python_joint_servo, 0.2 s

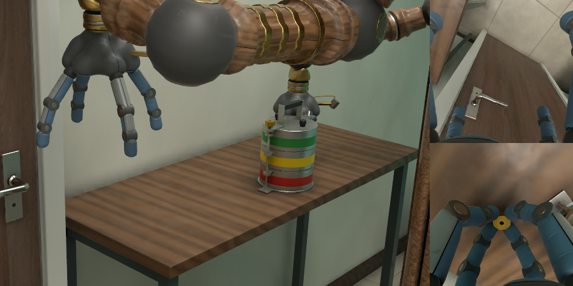R joints 69 83 -113 116 73 -73 -37, 551 -364 40, 0 0 -100, 4 100 0, 18, tips 0 -18 178, 19 2 178, -2 20 178, -19 -2 178. L joints 100 93 -80 132 99 -96 16, 414 500 322, 0 0 -100, -96 29 0, 195, tips 0 110 179, 110 0 179, 0 -110 179, -110 0 179. Torso joints 413. Camera -506 1327 711, 59 -74 -32, -77 -63 4
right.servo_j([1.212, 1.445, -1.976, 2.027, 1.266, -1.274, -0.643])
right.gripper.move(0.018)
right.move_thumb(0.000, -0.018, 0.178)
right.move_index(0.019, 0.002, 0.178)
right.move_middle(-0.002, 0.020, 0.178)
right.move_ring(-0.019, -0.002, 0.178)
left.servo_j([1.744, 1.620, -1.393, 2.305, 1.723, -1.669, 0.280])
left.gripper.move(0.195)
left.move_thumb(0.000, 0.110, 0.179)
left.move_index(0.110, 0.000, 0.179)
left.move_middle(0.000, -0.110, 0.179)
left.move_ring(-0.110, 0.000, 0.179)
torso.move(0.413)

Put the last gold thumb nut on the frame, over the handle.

right.servo_j([1.226, 1.500, -1.893, 2.054, 1.352, -1.326, -0.564])
right.gripper.move(0.003)
right.move_thumb(0.000, -0.001, 0.167)
right.move_index(-0.008, -0.001, 0.161)
right.move_middle(0.000, -0.005, 0.162)
right.move_ring(0.010, 0.001, 0.160)
left.servo_j([1.744, 1.622, -1.388, 2.304, 1.729, -1.671, 0.280])
torso.move(0.410)
